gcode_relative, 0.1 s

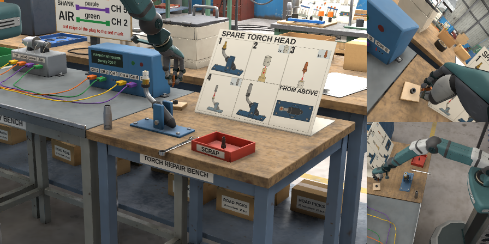R 731 -232 101, -1 -1 -100, 94 -34 -1, 6, tips 16 36 124, 23 56 125, 7 58 126. Base. Camera -1071 -1066 582, 87 38 -30, 40 -91 1

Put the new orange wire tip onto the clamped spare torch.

G91 G1 X-10.8 Y0.0 Z9.2 A0.0 B0.0 C0.0 S0.0
M100 (middle) 0.0 0.0 -1.0
